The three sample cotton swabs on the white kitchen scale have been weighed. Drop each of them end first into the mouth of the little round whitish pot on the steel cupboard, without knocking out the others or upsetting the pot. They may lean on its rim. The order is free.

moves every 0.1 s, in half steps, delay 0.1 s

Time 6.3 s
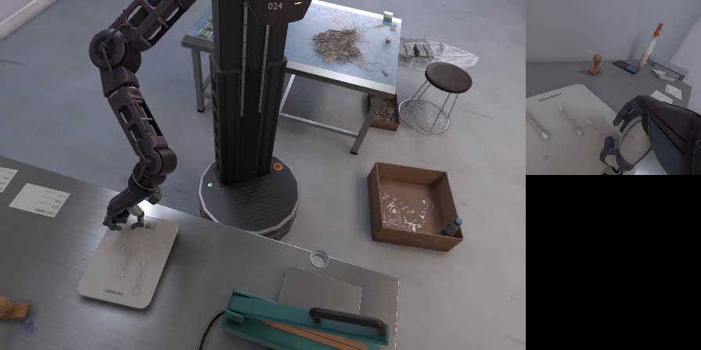C553 R432689346505592462401500486011t514523590i514556591m505537563r491533556l482533550e427618420

hold
hold
R502496501
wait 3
R502506501498500499500
R501518503
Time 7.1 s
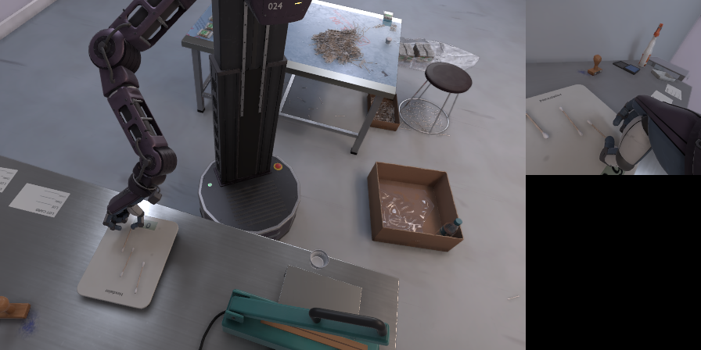C553 R432689346505592461401500486011t514523590i514556591m505537563r491533556l482533550e427618420

R501526503
R501528503
R502522501
R502512501
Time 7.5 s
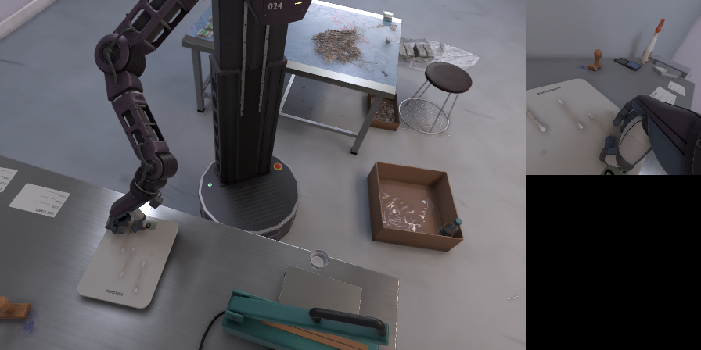C553 R432695346506592461401500486011t514523590i514556591m505537563r491533556l482533550e430621421

R500506500
hold
R502502501
Ri500500501
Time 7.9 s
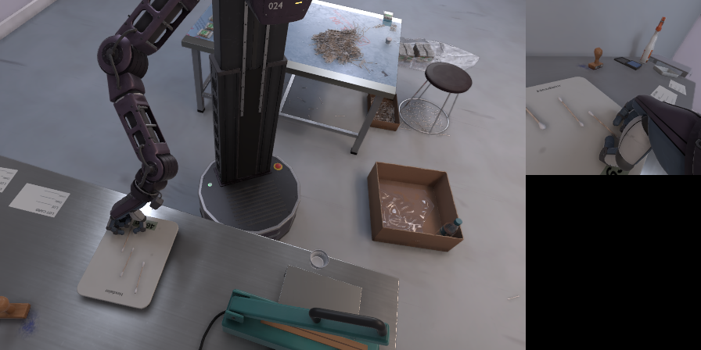C553 R432695346506592461401500486011t515523590i514556591m505537563r491533556l482533550e430622421

hold
Rt499500501
hold
hold
